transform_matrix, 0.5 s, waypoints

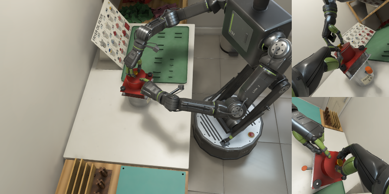R 613 -141 991, 0 0 -100, 93 38 0, 23, tips 16 27 124, 24 64 125, 6 66 126, -9 41 57, -22 41 52. L 595 -48 936, 22 -54 -81, -31 75 -58, 0, tips 33 -78 95, 29 -111 121, 5 -40 64, -10 -38 58, -22 -37 55. Base. Camera 823 773 2087, -15 -55 -82, -92 38 -9
right matrix: -0.375 0.927 -0.001 0.613 0.927 0.375 -0.002 -0.141 -0.001 -0.002 -1.000 0.991; gripper: 0.023; thumb: 0.016 0.027 0.124; index: 0.024 0.064 0.125; middle: 0.006 0.066 0.126; ring: -0.009 0.041 0.057; little: -0.022 0.041 0.052
left matrix: -0.924 -0.311 0.222 0.595 -0.382 0.750 -0.540 -0.048 0.001 -0.584 -0.812 0.936; gripper: 0.000; thumb: 0.033 -0.078 0.095; index: 0.029 -0.111 0.121; middle: 0.005 -0.040 0.064; ring: -0.010 -0.038 0.058; little: -0.022 -0.037 0.055
base: 0.000 0.000 0.000

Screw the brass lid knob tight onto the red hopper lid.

right matrix: -0.375 0.927 -0.002 0.613 0.927 0.375 -0.002 -0.141 -0.001 -0.002 -1.000 0.991; gripper: 0.033; thumb: 0.015 0.023 0.125; index: 0.024 0.071 0.125; middle: 0.006 0.070 0.126; ring: -0.009 0.040 0.064; little: -0.021 0.039 0.058
left matrix: -0.927 -0.308 0.216 0.593 -0.376 0.761 -0.528 -0.047 -0.002 -0.570 -0.821 0.931; index: 0.030 -0.102 0.123; little: -0.022 -0.038 0.055
